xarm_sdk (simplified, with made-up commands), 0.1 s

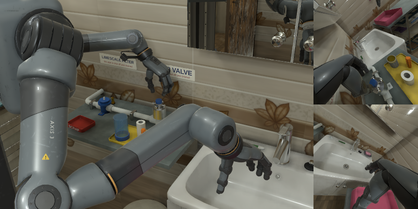R 389 -425 216, 0 1 -100, 100 0 0, 96, tips 17 -13 122, 29 106 123, 6 107 125, -18 107 121. L 569 182 163, 1 1 -100, -46 89 0, 35, tips 17 -21 124, 26 -73 125, 6 -73 124, -13 -40 67. Base. Camera -158 -917 819, 48 74 -48, 82 -57 -5
right.set_servo_cartesian([389.1, -424.7, 215.8, 179.7, -0.5, 90.0])
right.set_gripper_position(850)
right.move_thumb(16.8, -12.7, 121.9)
right.move_index(29.1, 106.0, 123.5)
right.move_middle(5.6, 107.0, 124.6)
right.move_ring(-18.0, 106.8, 121.1)
left.set_servo_cartesian([568.9, 182.1, 163.3, 179.9, 0.5, -152.8])
left.set_gripper_position(313)
left.move_thumb(17.1, -21.1, 123.8)
left.move_index(25.9, -72.8, 124.6)
left.move_middle(5.6, -73.0, 124.3)
left.move_ring(-13.1, -40.3, 67.0)
base.move(0.0, 0.0, 0.0)

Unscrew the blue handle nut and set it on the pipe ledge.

right.set_servo_cartesian([389.3, -424.8, 215.8, 179.7, -0.5, 90.0])
left.set_servo_cartesian([567.9, 183.0, 157.2, 179.9, 0.5, -152.8])
left.set_gripper_position(315)
left.move_thumb(17.1, -20.9, 123.8)
left.move_index(25.8, -73.0, 124.6)
left.move_middle(5.6, -73.3, 124.4)
left.move_ring(-13.1, -40.3, 67.2)
